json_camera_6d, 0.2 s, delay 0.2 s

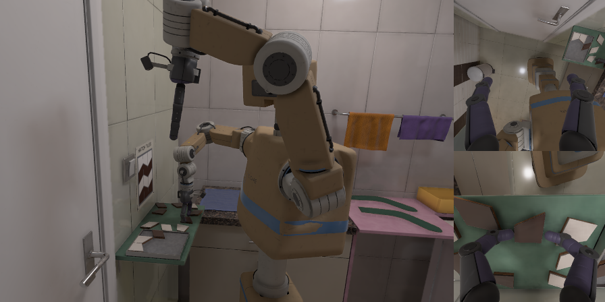R -184 312 1280, -4 97 22, -13 22 -97, 48, tips 0 -33 132, 0 32 132. L -115 -51 614, -18 96 19, -17 -22 96, 126, tips 0 75 146, 0 -74 147. Base. Camera 604, 4 -97 -22
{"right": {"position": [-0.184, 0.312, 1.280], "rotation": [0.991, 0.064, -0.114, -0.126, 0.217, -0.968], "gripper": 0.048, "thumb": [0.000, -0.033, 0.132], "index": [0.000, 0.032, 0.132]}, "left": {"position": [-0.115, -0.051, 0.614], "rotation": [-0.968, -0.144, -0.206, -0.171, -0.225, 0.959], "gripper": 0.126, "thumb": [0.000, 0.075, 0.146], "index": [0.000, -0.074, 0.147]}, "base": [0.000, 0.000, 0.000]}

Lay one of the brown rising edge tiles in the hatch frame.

{"right": {"position": [-0.184, 0.315, 1.281], "rotation": [0.991, 0.066, -0.114, -0.126, 0.216, -0.968], "gripper": 0.027, "thumb": [0.000, -0.032, 0.132], "index": [0.000, 0.024, 0.130]}, "left": {"position": [-0.115, -0.051, 0.614], "rotation": [-0.968, -0.145, -0.206, -0.171, -0.225, 0.959], "gripper": 0.126, "thumb": [0.000, 0.075, 0.146], "index": [0.000, -0.074, 0.147]}, "base": [0.000, 0.000, 0.000]}
